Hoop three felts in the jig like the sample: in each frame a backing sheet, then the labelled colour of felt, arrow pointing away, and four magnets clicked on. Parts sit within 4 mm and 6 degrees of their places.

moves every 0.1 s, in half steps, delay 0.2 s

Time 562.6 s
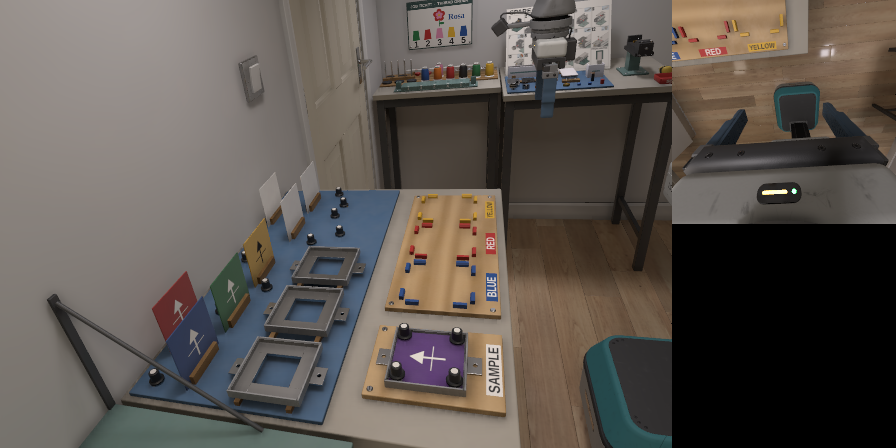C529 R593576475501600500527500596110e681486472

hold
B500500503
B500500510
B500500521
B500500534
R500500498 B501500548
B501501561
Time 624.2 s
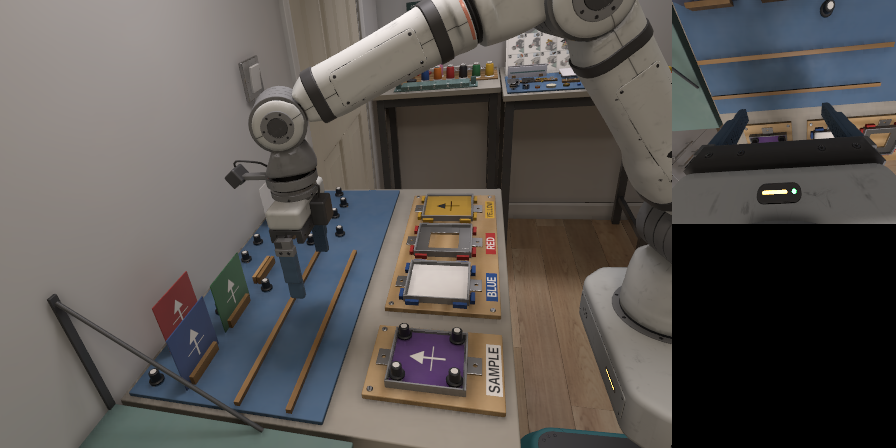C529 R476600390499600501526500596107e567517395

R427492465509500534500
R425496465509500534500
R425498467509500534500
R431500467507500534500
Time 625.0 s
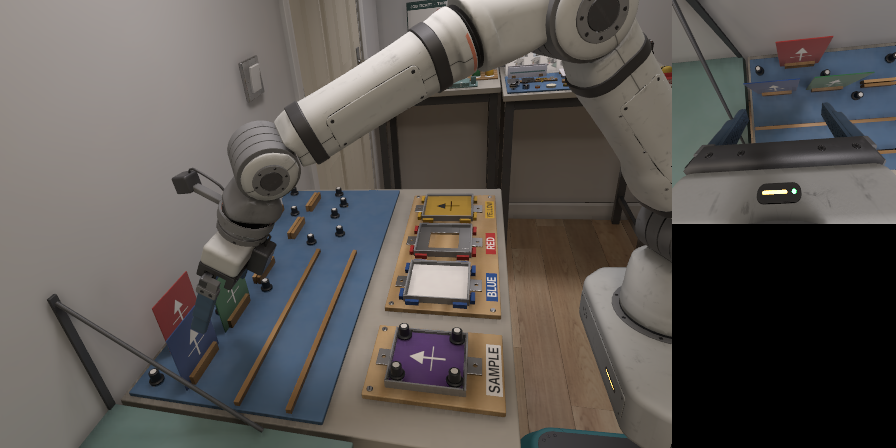C529 R444599375450586514527500596107e561522385

R488500496
R496500500500500502500
R500498500
hold
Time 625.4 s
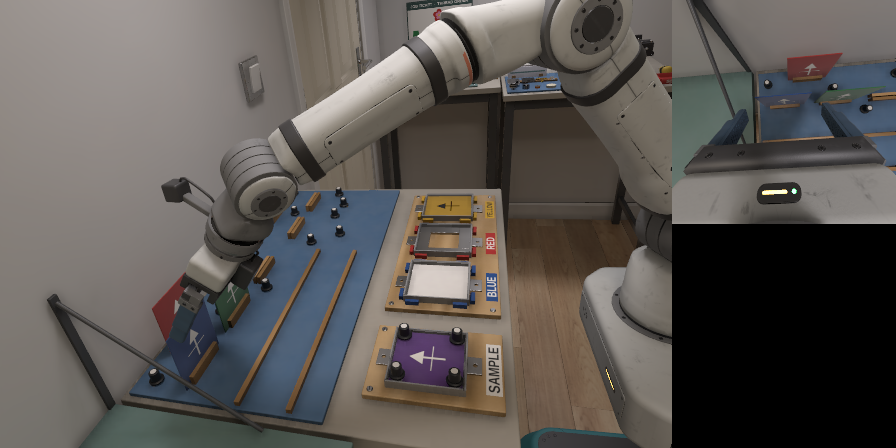C529 R441599374445582515527500596107e560523384

hold
hold
R492516504
R482530506
R476538506
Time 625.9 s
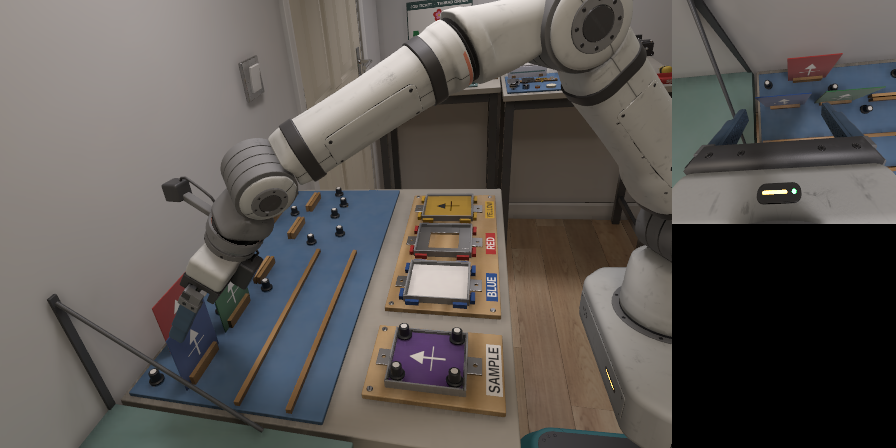C529 R441599374445582515527500596107e560523384

R476536506
R480528506
R484522506
R494512502
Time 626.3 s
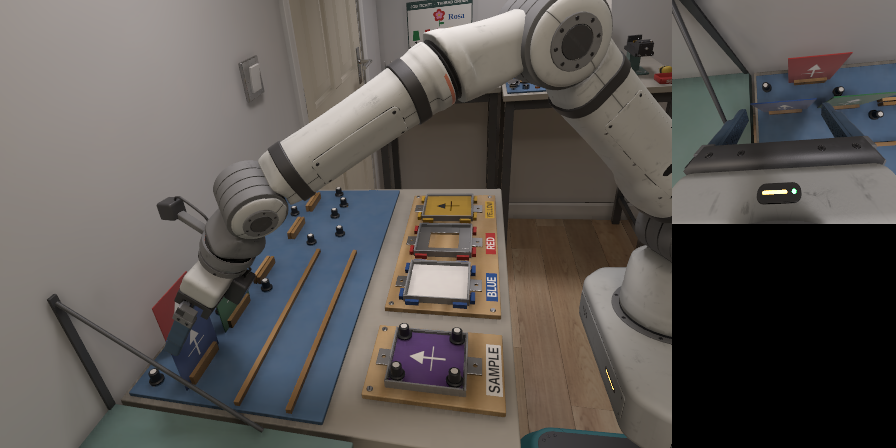C529 R436606375445582515527500596107e555527383

hold
hold
R500498500
R500500500500500500486
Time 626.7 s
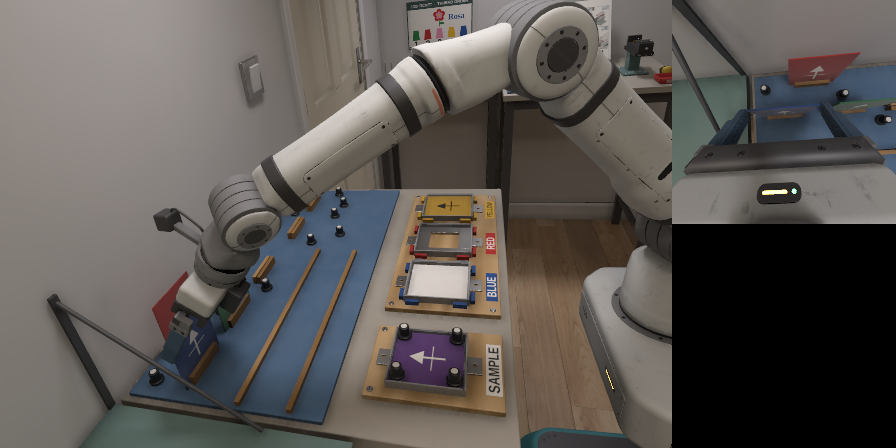C529 R434609375445582515527500596107e553529383

hold
hold
hold
R500496500
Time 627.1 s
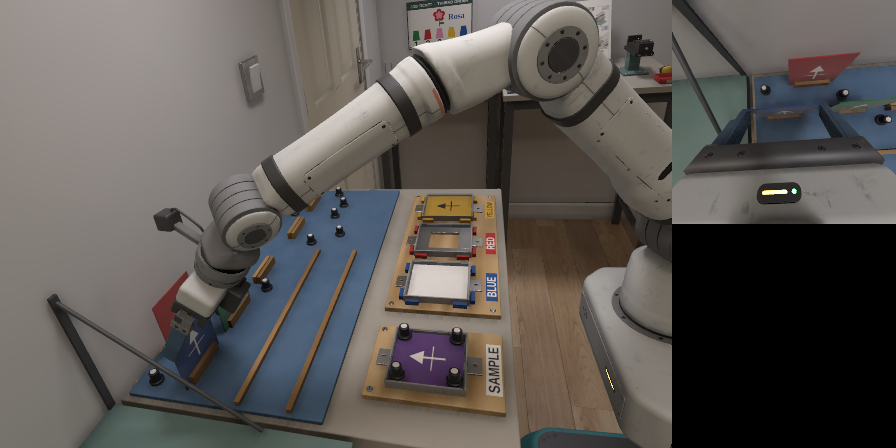C529 R434609375445582515527500596096e553529383

R500478500
R504458502
R516450508498500492500
R532456517494500482500
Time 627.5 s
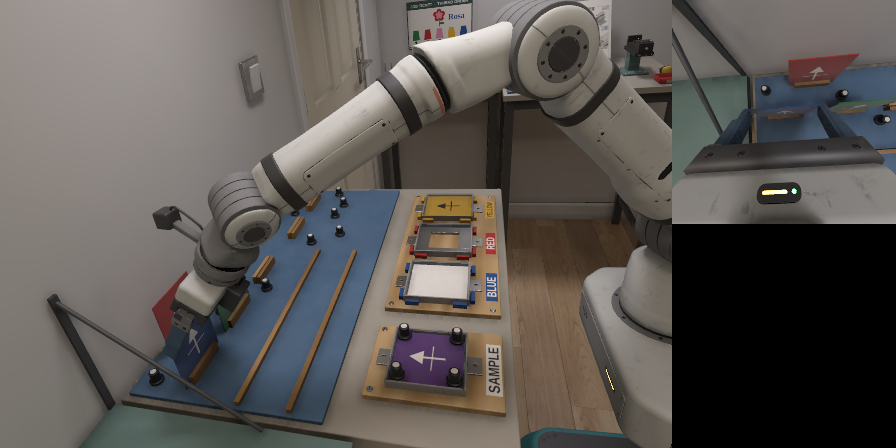C529 R434607375445582515527500596095e553528383

R546474527492500472500
R557490533491500466500
R563500533491500464500
R563500533491500464500
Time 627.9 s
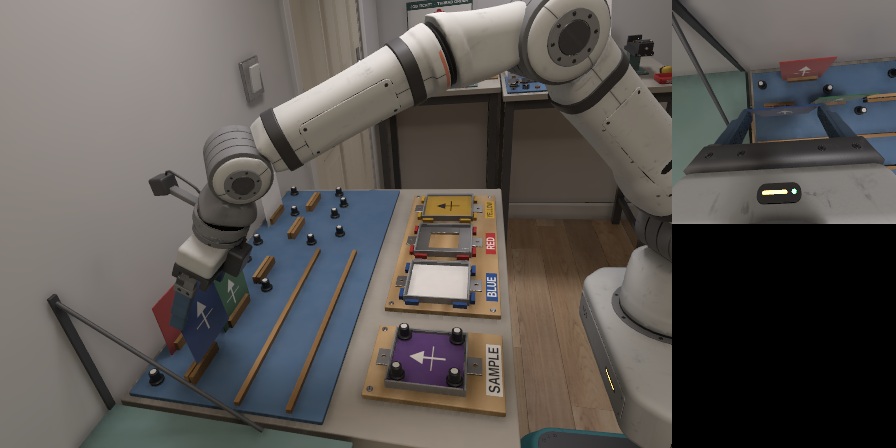C529 R442598380458590512527500596095e557525387

R563500533489500462500
R565504535489500462500
R565506535491500462500
R567506535491500462500
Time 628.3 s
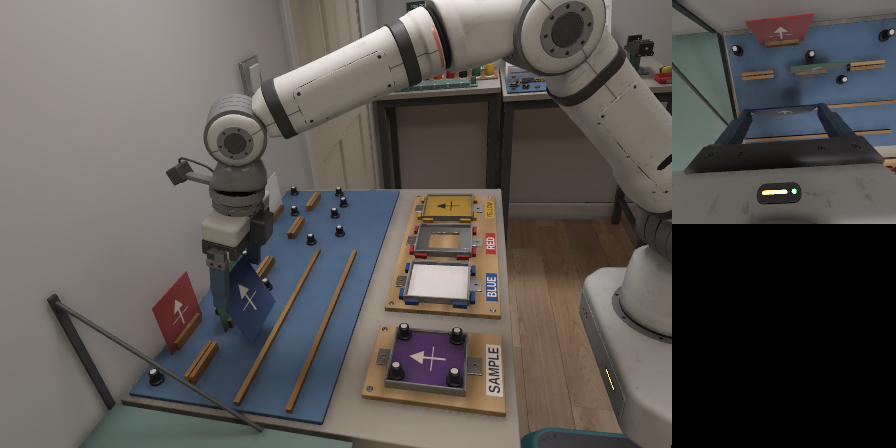C529 R456598387484599504526500596095e557524392

R567510537491500462500
R569512537491500462500
R571516539491500462500
R573520539491500460500
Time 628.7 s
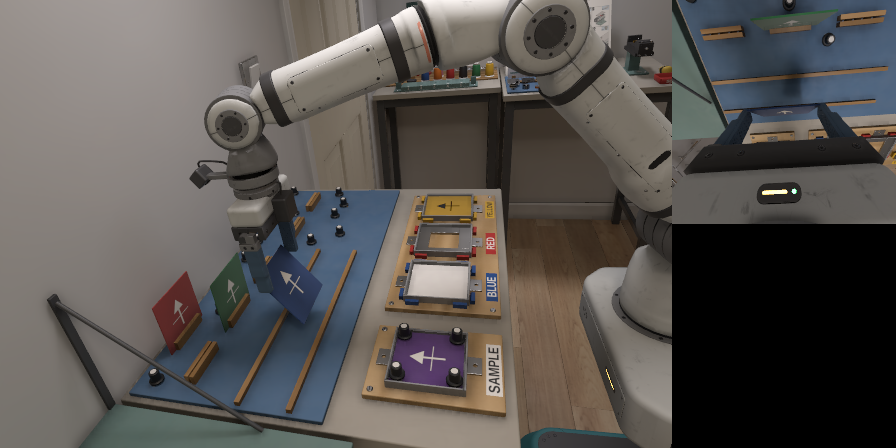C529 R468600393508600497526500597095e556525396

R573524541491500460500
R575528541491500462500
R577530541491500464500
R575530541491500464500
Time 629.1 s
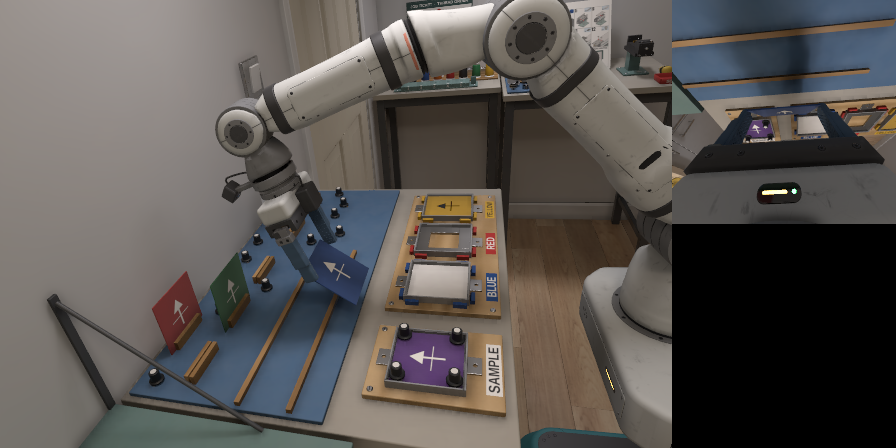C529 R486604403539591489526500597095e553528403

R569528537491500466500
R561524533493500470500
R552518527494500474500
R540514521496500480500
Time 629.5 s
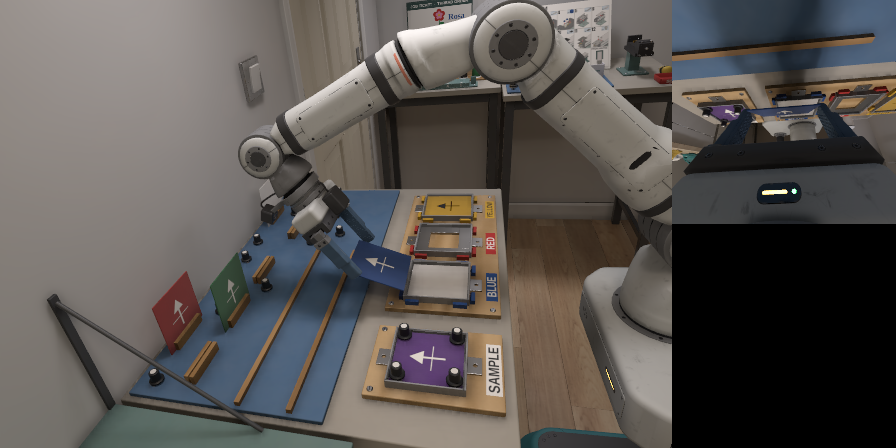C529 R500610411559579483526501596095e552529407

R520510510498500490500
R508502502
R502500500
R500500500500500500500
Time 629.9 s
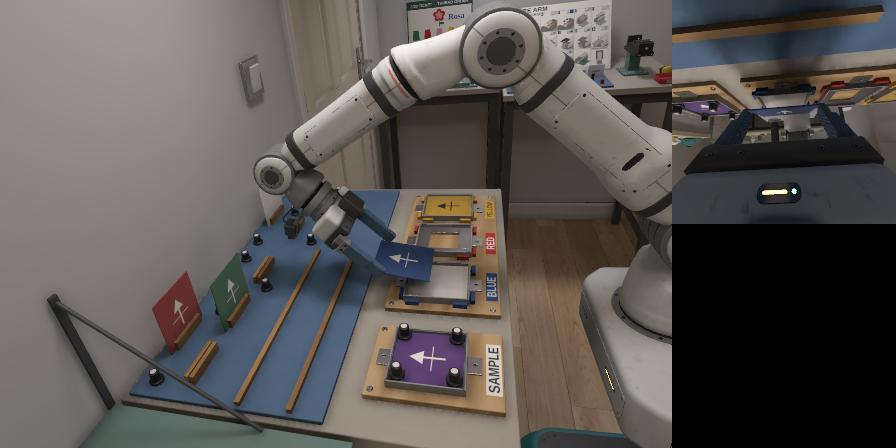C529 R509613415570569481527500596095e550531410

hold
hold
hold
R516508496
R530518493500500498500
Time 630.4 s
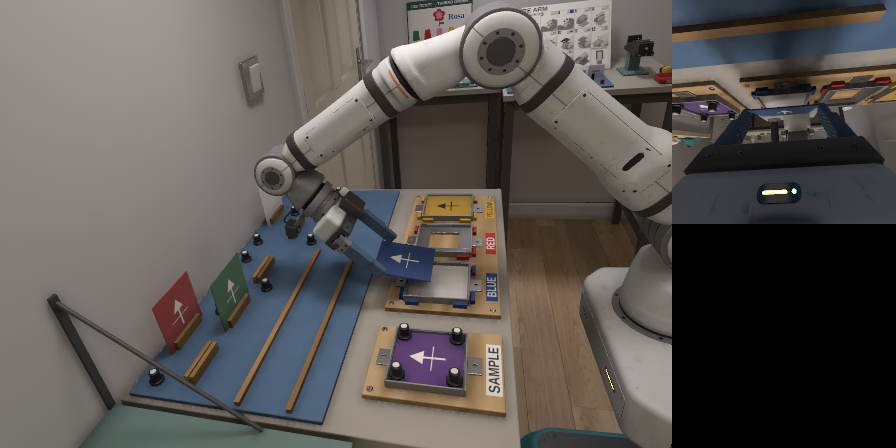C529 R509613415570569481527500596095e550531410

R538520489
R536520489
R532518491498500500500
R528516492
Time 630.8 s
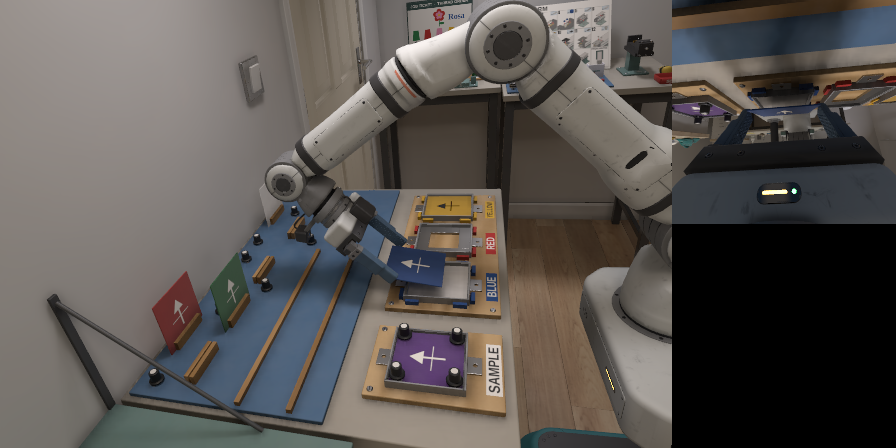C529 R515617413571568481527500596095e553528409

R524516494
R518514494
R510508496
R504502498
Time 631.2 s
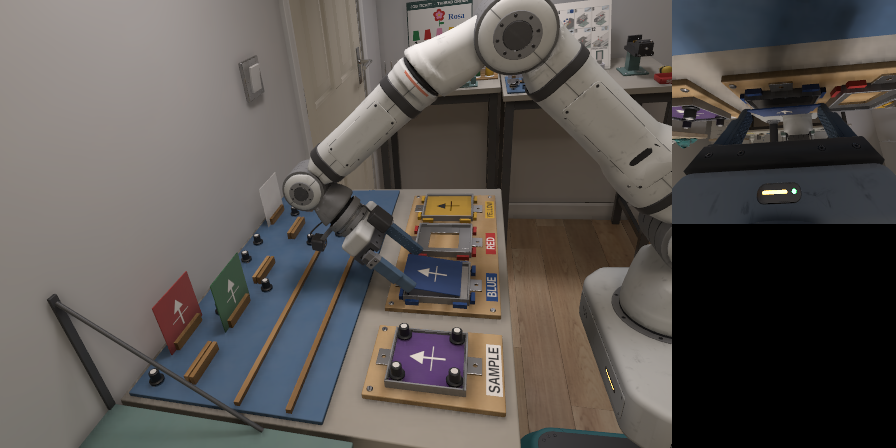C529 R521621412571568480527501596095e555527409

R502500500
hold
R500500500500500498500
hold
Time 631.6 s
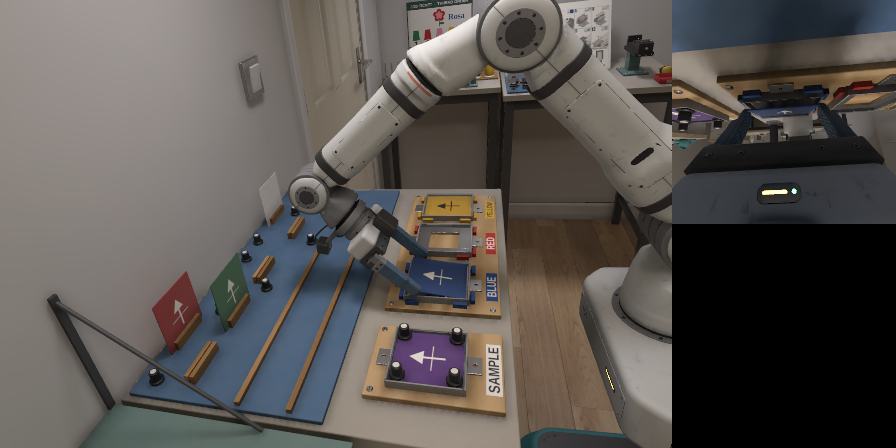C529 R522621411571568480527501596095e555526409

hold
R500500500500500500512
hold
hold
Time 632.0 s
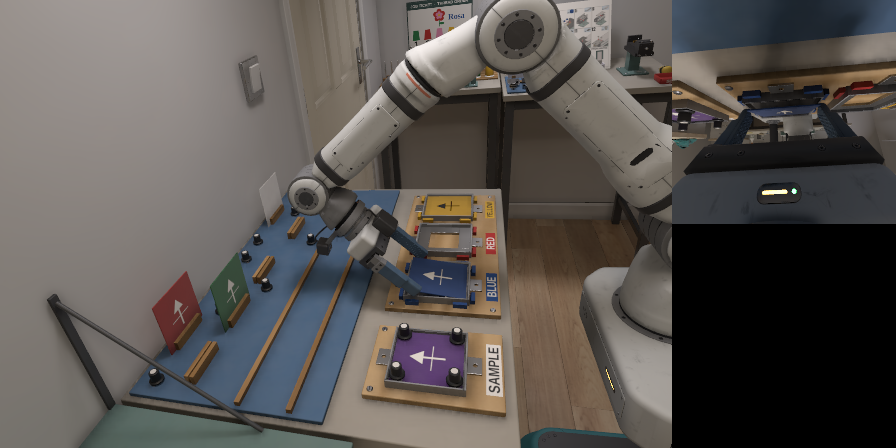C529 R522621411571567480527500596095e555527409

hold
hold
hold
R498486502500500502500
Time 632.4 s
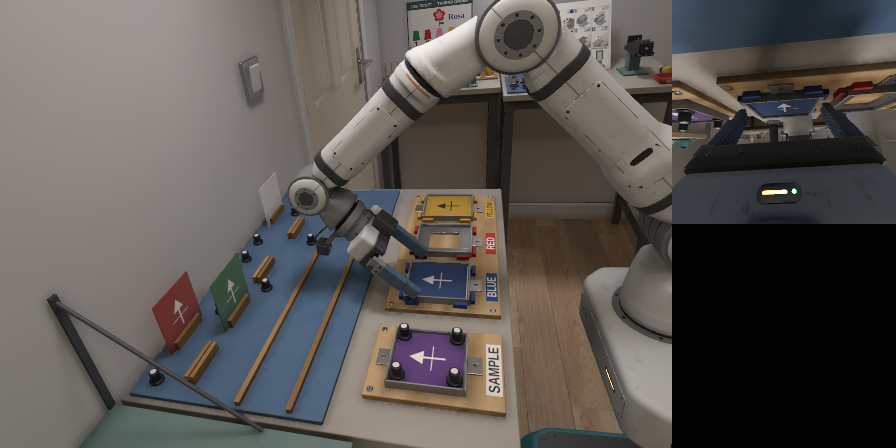C529 R522621411571567480527500596107e555527409

R494460508502500506500
R484450524504500512500
R465456541506500522500
R451468557507500530500
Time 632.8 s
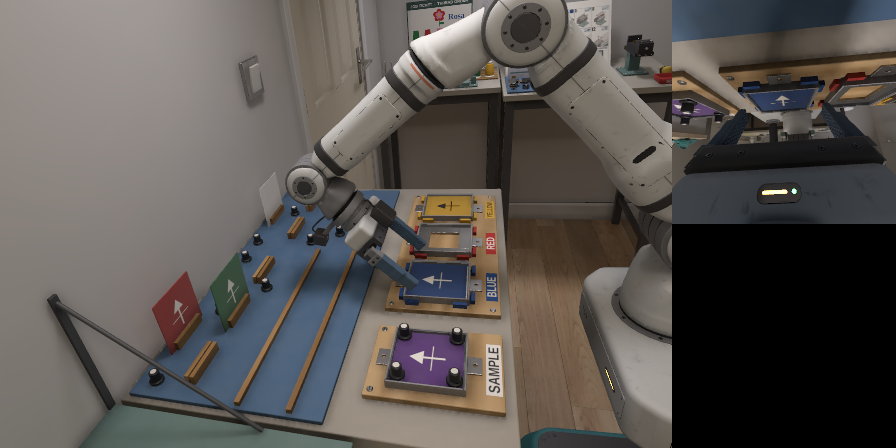C529 R521616413569570481527500596107e557525409

R445474565509500534500
R443476567511500534500
R443478567511500534500
R443478567509500536500
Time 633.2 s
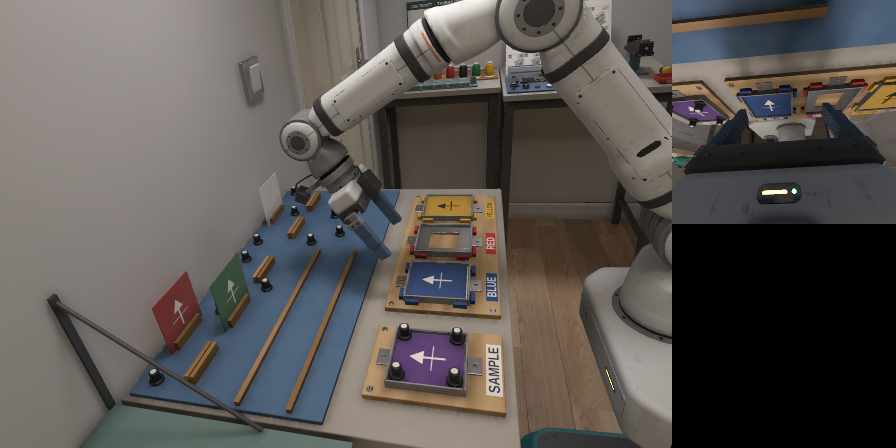C529 R510609425551585485527501596107e562522411

R443478567509500536500
R443478567511500536500
R443480567511500536500
R443482567511500536500
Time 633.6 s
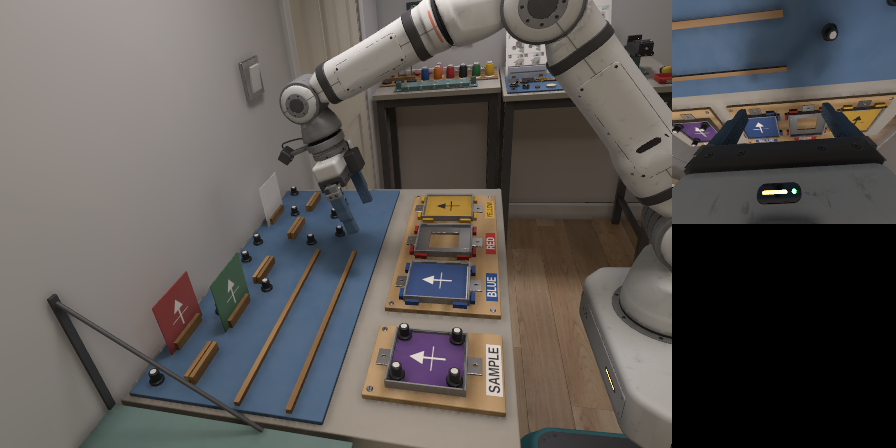C529 R496604442524597493527500596107e566520416

R441482567511500536500
R441484567509500536500
R441486569509500536500
R439492571511500536500
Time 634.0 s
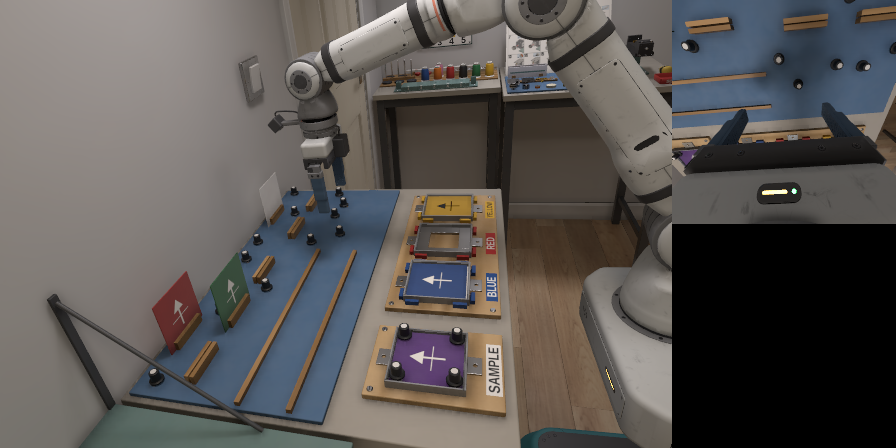C529 R484601454501600500527500596107e567519418

R437496571511500536500
R437498569509500536500
R439498571509500536500
R443500567509500534500
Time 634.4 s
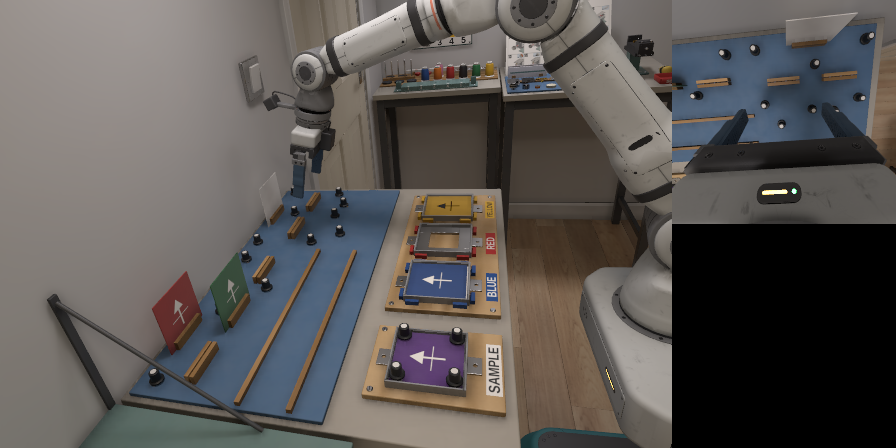C529 R469599472471595508527500596107e567522425

R447502559509500532500
R455502551508500526500
R465500539506500520500
R478500526504500514500
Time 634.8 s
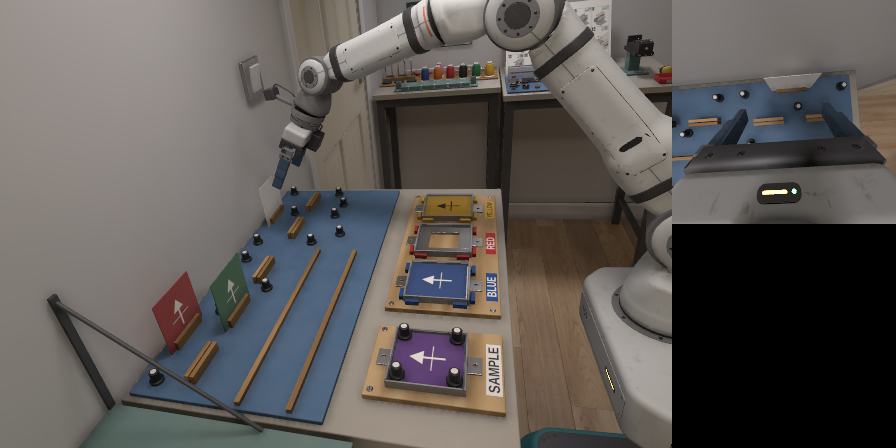C529 R458599485450586514527500596107e565525430

R490502510
hold
hold
hold
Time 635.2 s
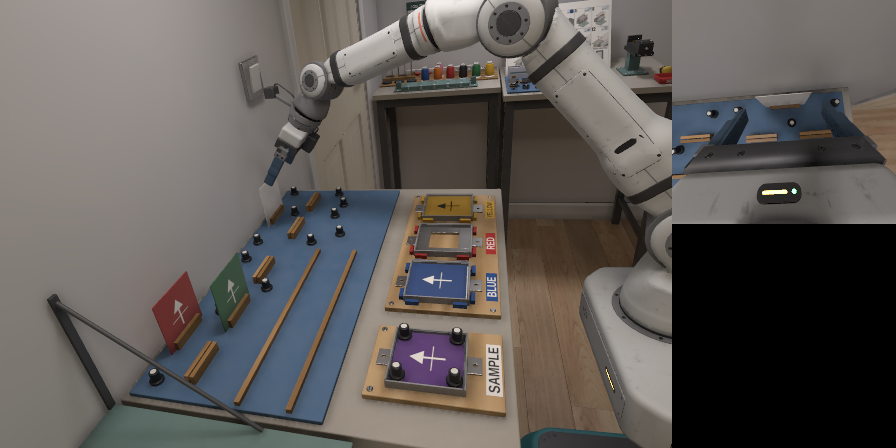C529 R455599489445582515527500596107e564527432

hold
R490514502
R480528504
R474536506
R476532508502500502500
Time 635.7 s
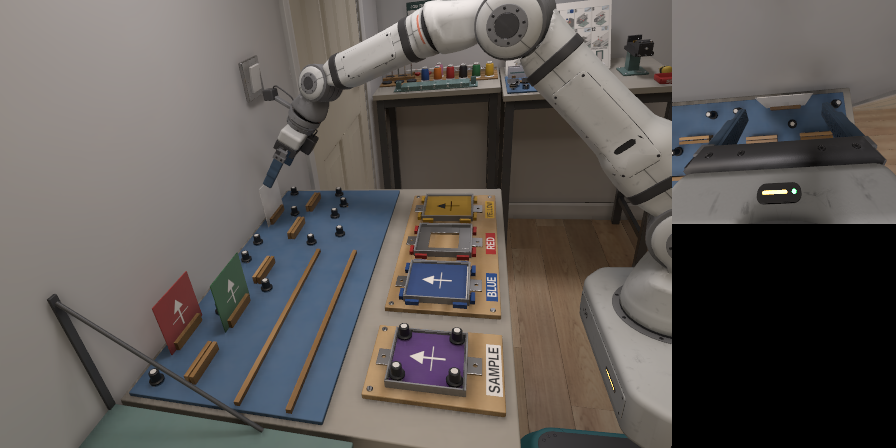C529 R454601489445582515527500596107e563528432

R482528506
R486522504
R492512502
hold
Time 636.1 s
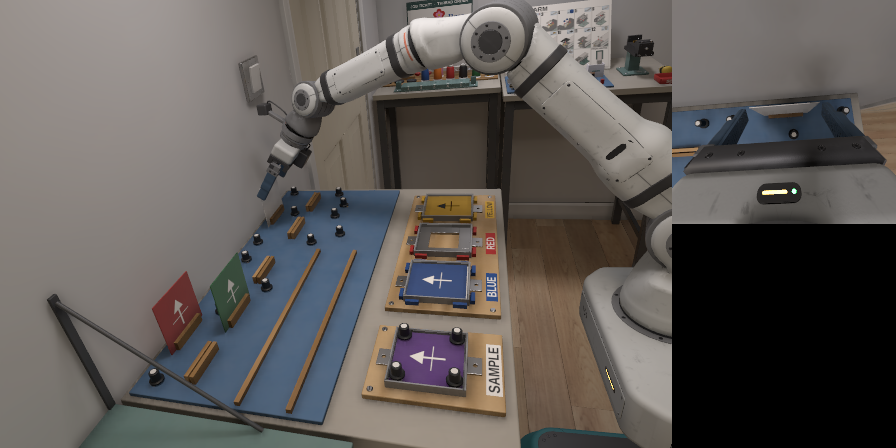C529 R448608490445582516527500596107e557533435

hold
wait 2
R500500500500500500488
hold
hold
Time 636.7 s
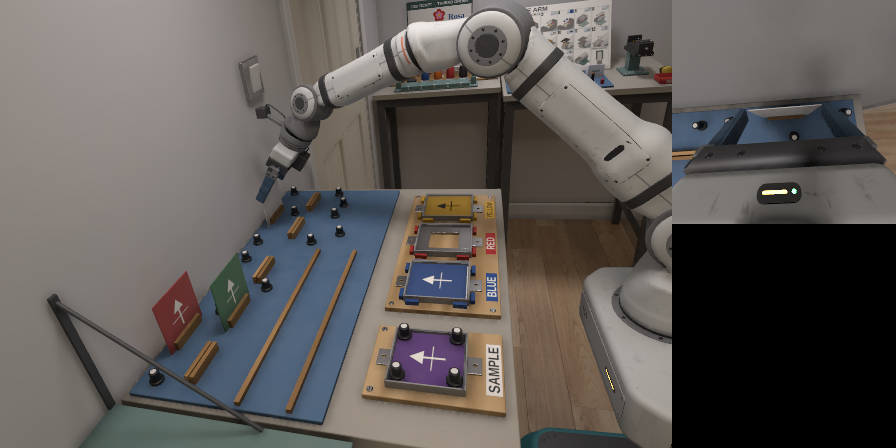C529 R448609490445582516527500596107e557534435

hold
R500488500
R500468500
R508454496498500496500
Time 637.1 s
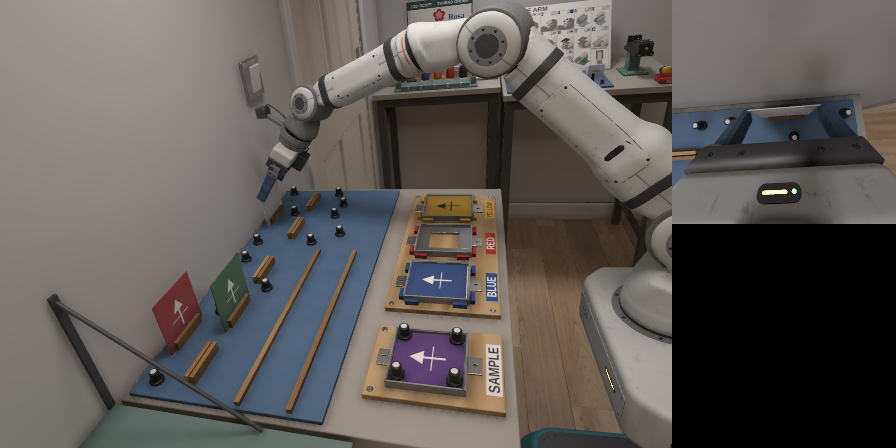C529 R448609490445582516527500596096e557534435

R522450488496500488500
R536462479494500478500
R549482469493500470500
R557496465491500466500
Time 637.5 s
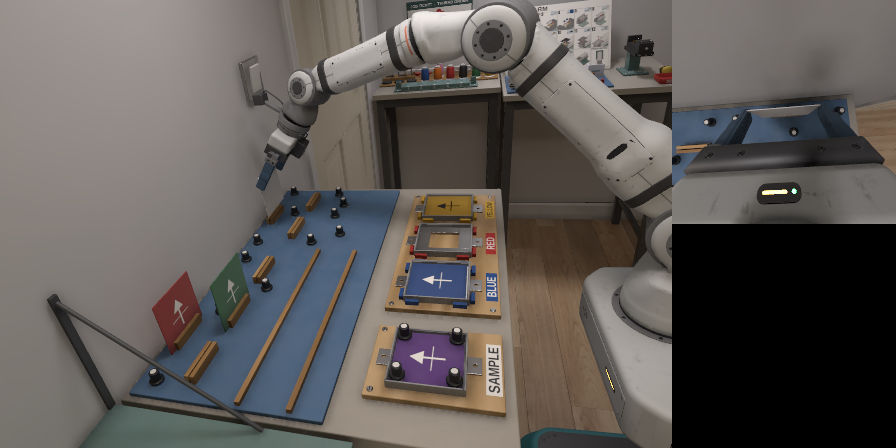C529 R451600489450585514527500596096e559531433

R559500463489500464500
R561502463489500464500
R561502463491500462500
R563502463491500462500
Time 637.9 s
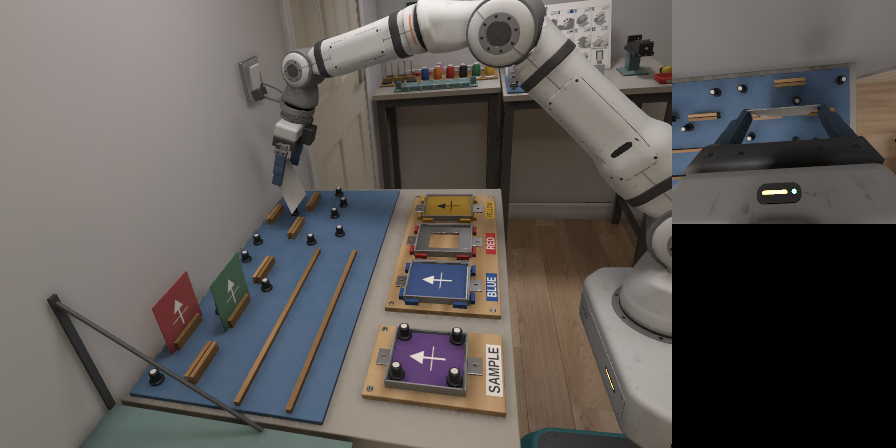C529 R461598482470595509527500596096e560530431

R563506461489500464500
R563510459489500464500
R565512459489500462500
R565514459489500462500
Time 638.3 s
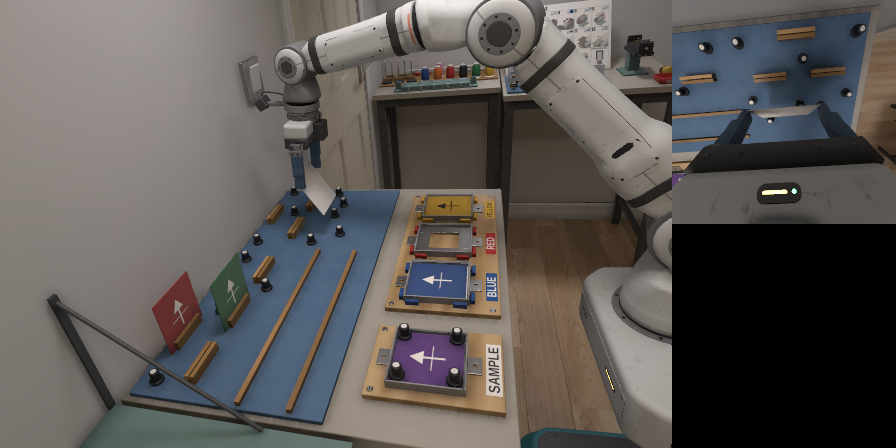C529 R475599474496600501527500596096e559529429

R567518459489500462500
R569522457489500462500
R571528455491500464500
R573530455491500464500
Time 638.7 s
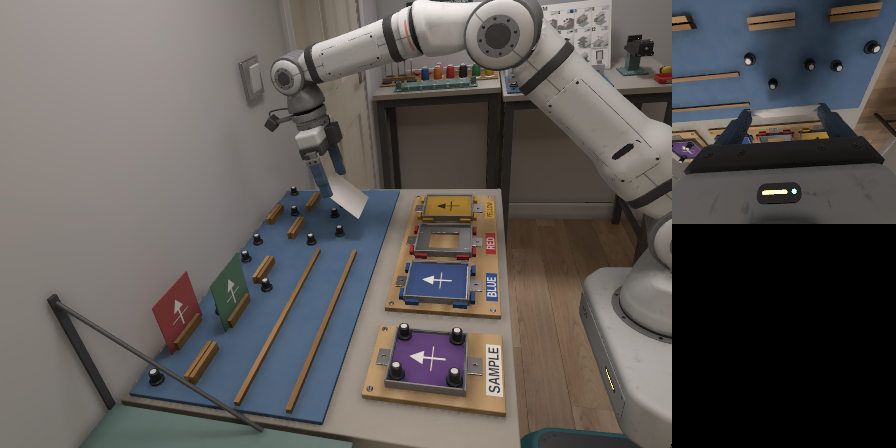C529 R491602464527596493527500596096e557530427

R573530455489500464500
R569528457489500464500
R563526461491500468500
R553522467492500474500
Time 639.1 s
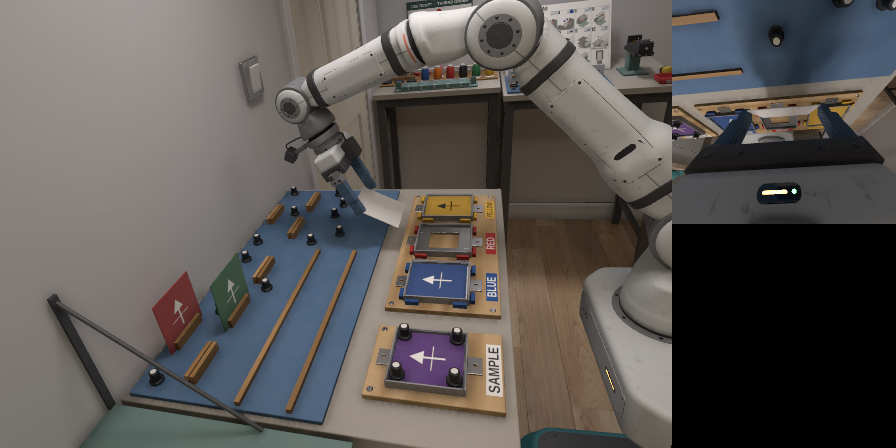C529 R506608455551585486527500596096e557530425

R540518475494500480500
R526512484496500486500
R512506492498500492500
hold
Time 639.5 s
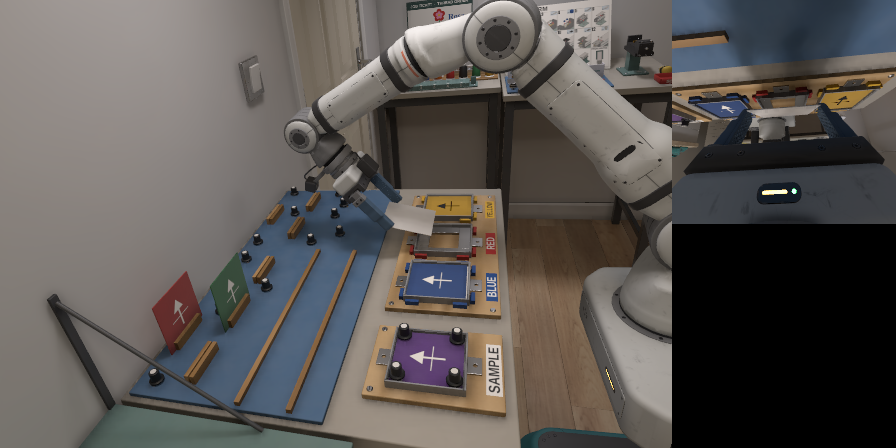C529 R516612448565574482527500596096e556530425

R502500500
hold
hold
hold
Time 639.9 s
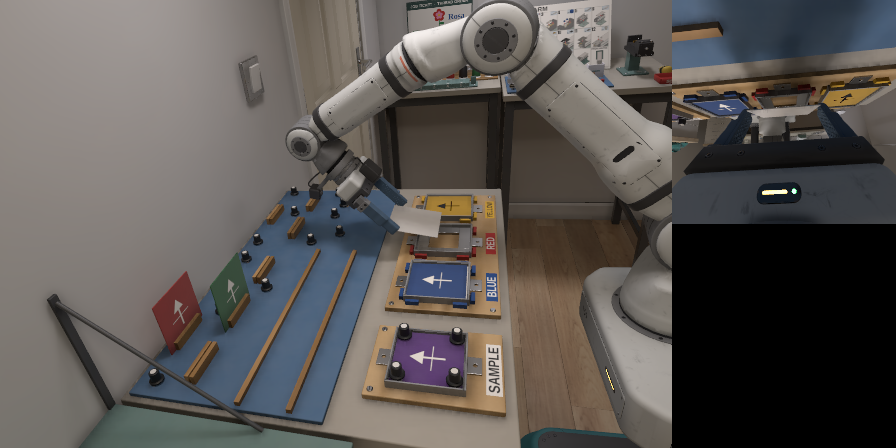C529 R518613447567571482527500596096e556530425

hold
R514508496
R530518491
R538520489
R536520491
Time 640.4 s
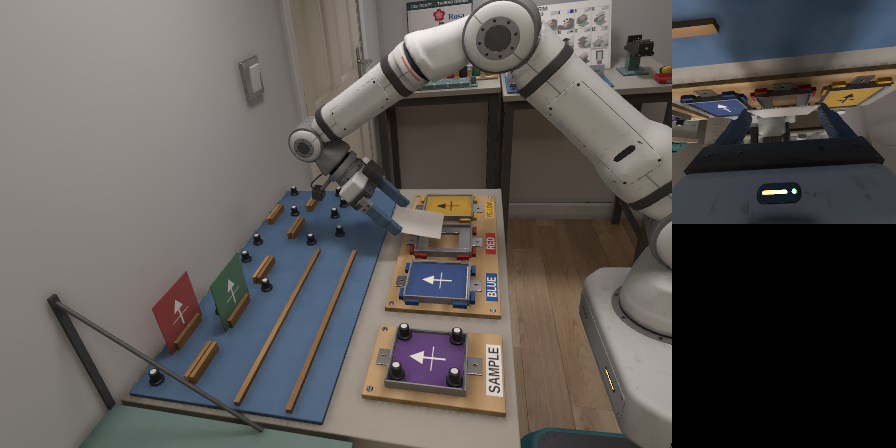C529 R520615447567571482527500596096e556530424

R532520493
R528518492
R522514492
R518512494
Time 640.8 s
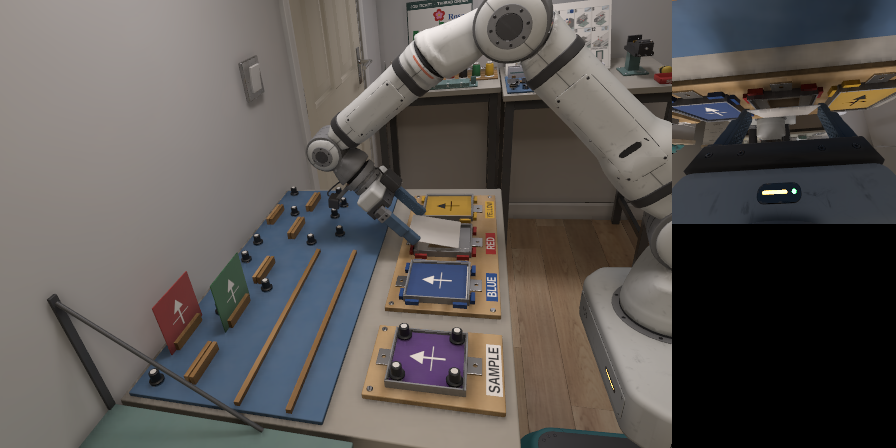C529 R528619445567572482527500596096e560527424

R510508498
R504504500
hold
R502500500498498500500
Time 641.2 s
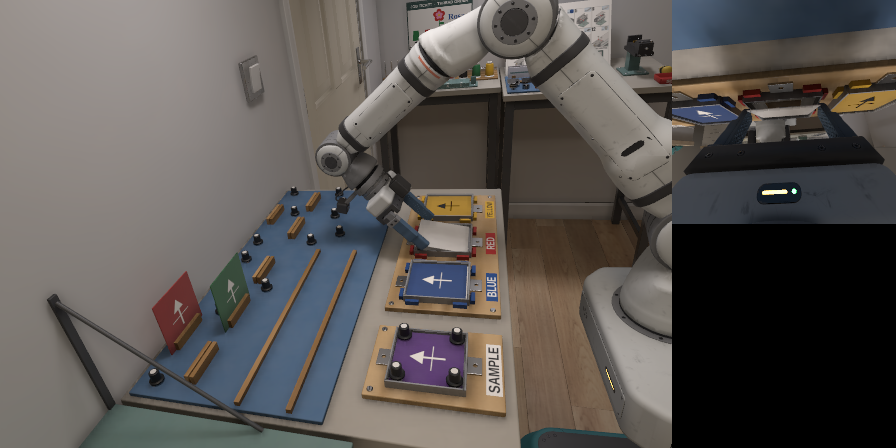C529 R531621444567572482527500596096e561525423

hold
R500500500500500500500
hold
hold
hold
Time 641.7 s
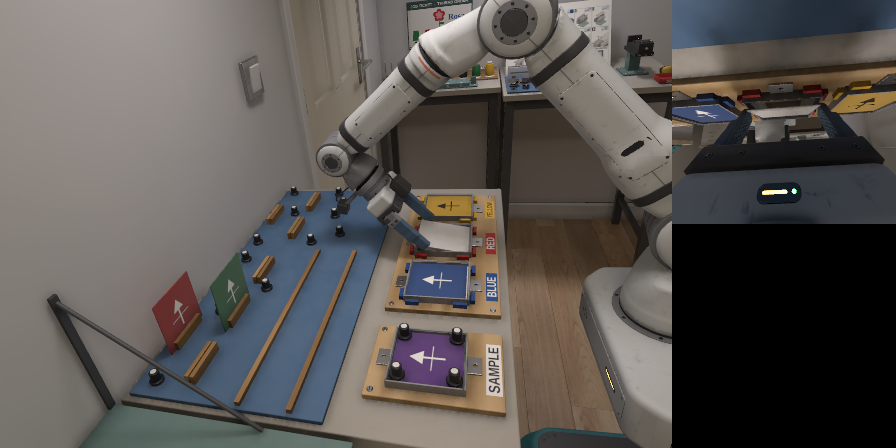C529 R531622444567572482526500597096e561525423

R500498500500500500511
hold
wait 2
R498488498500500502500
R492464494502500504500
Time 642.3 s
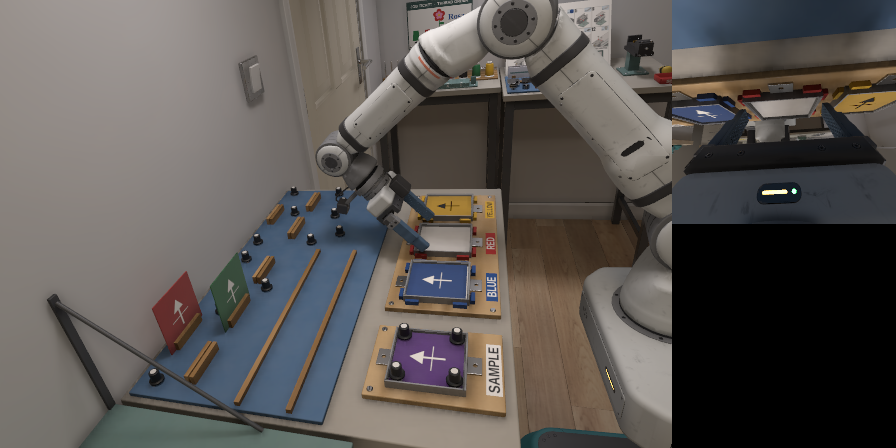C529 R531621444567572482526500597107e561525423

R474450486504500510500
R448456473506500520500
R427468463508500528500
R417474457507500532500
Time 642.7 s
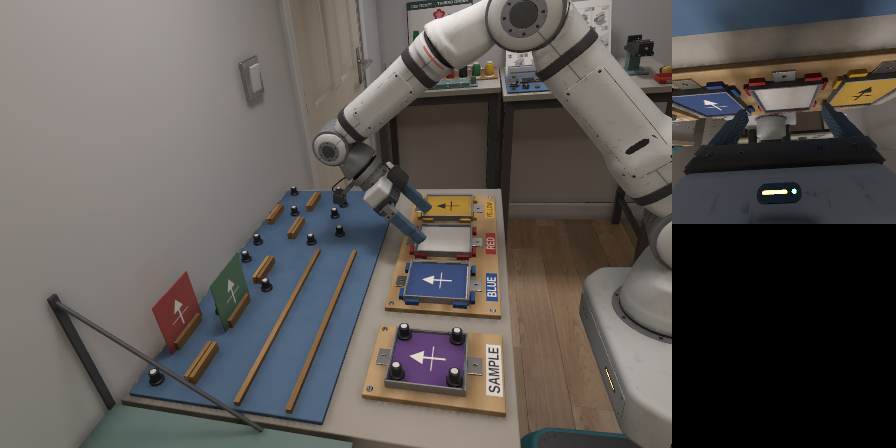C529 R528615442565574483526500597107e564523421

R413476454507500534500
R411476454509500536500
R411478454509500536500
R413478454509500536500
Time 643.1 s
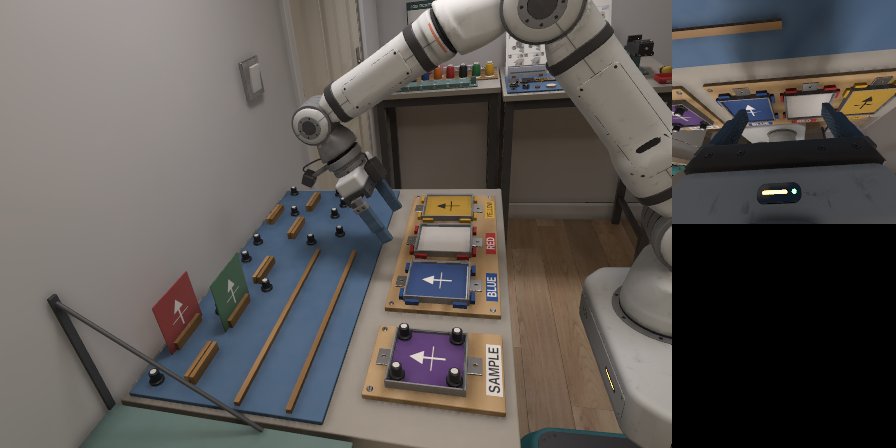C529 R511609434546588488526500597107e565520414

R411478454509502536500
R411478454507502534500
R411480454507500534500
R411482456509500536500
